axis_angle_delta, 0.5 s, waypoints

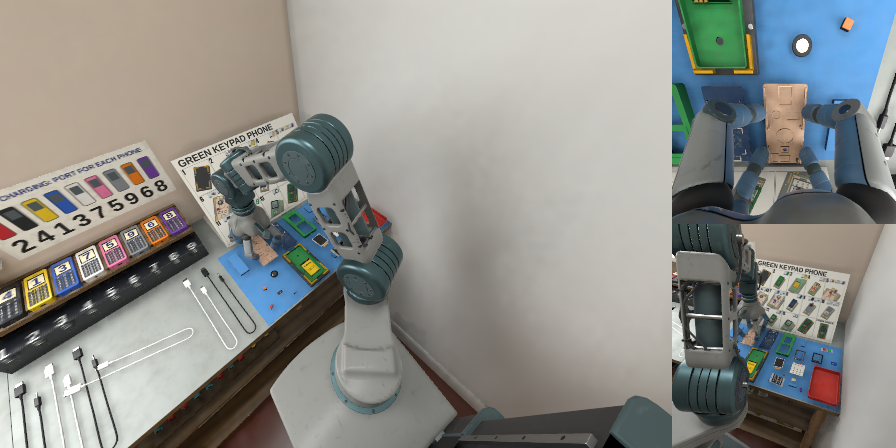R 526 57 31, 0 0 -100, 58 81 0, 69, tips 0 -44 158, 44 0 158, 0 44 158, -44 0 158. Base. Camera 4 119 666, 54 -37 -76, -57 -82 0

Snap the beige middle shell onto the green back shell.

position: 0.0 0.1 -0.1; rotation: -0.56 0.82 -0.13 0.1; gripper: 4.6; thumb: 0.0 0.8 -0.1; index: -0.9 0.0 -0.2; middle: 0.0 -1.0 -0.2; ring: 1.0 0.0 -0.2
base: 0.0 0.0 0.0
